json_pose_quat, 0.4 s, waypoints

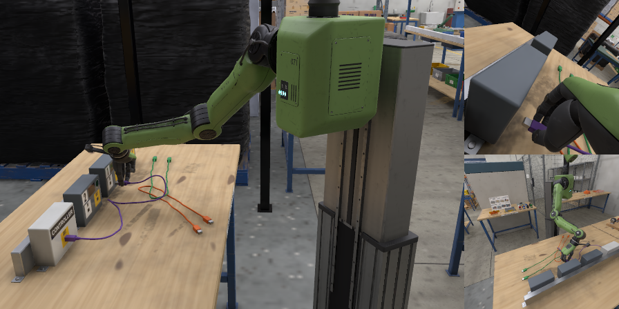R 398 -621 50, 3 -9 -100, -49 -87 6, 10, tips 15 34 124, 23 59 125, 6 59 125, -10 43 56. Base. Camera 623 785 645, -39 -85 -35, -91 42 -2
{"arm": {"position": [0.398, -0.621, 0.050], "rotation": [0.038, 0.966, -0.254, 0.027], "gripper": 0.010, "thumb": [0.015, 0.034, 0.124], "index": [0.023, 0.059, 0.125], "middle": [0.006, 0.059, 0.125], "ring": [-0.010, 0.043, 0.056]}, "base": [0.000, 0.000, 0.000]}

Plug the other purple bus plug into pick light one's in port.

{"arm": {"position": [0.397, -0.622, 0.050], "rotation": [0.037, 0.967, -0.252, 0.029], "gripper": 0.000, "thumb": [0.017, 0.060, 0.113], "index": [0.022, 0.046, 0.120], "middle": [0.005, 0.046, 0.119]}}
